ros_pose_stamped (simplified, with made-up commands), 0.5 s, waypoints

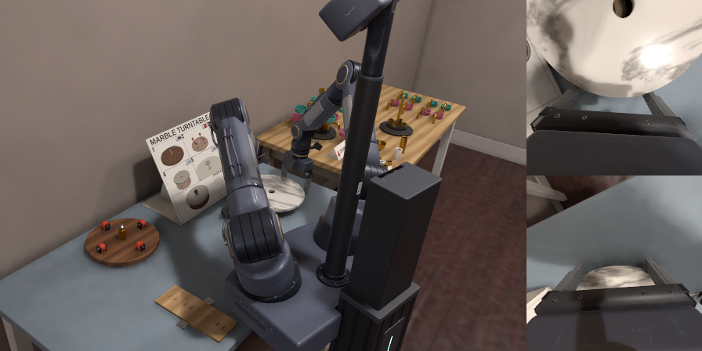R 463 -371 30, 0 6 -100, -100 4 0, 110. L 472 -142 30, -1 -5 -100, -100 4 0, 110. Base. Camera -565 805 963, 62 -61 -50, -67 -74 7
right_pose: {position: {x: 0.4629, y: -0.3714, z: 0.0301}, orientation: {x: -0.693, y: 0.720, z: 0.020, w: 0.019}}
right_gripper: {position: 0.1100}
left_pose: {position: {x: 0.4717, y: -0.1415, z: 0.0299}, orientation: {x: 0.693, y: -0.721, z: 0.016, w: 0.019}}
left_gripper: {position: 0.1100}
base: {forward: 0.0000, left: 0.0000, turn_left: 0.000}

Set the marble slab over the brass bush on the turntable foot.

right_pose: {position: {x: 0.4638, y: -0.3591, z: 0.0502}, orientation: {x: -0.693, y: 0.720, z: 0.026, w: 0.024}}
left_pose: {position: {x: 0.4724, y: -0.1459, z: 0.0506}, orientation: {x: 0.693, y: -0.720, z: 0.023, w: 0.024}}
base: {forward: 0.0000, left: -0.0002, turn_left: 0.000}
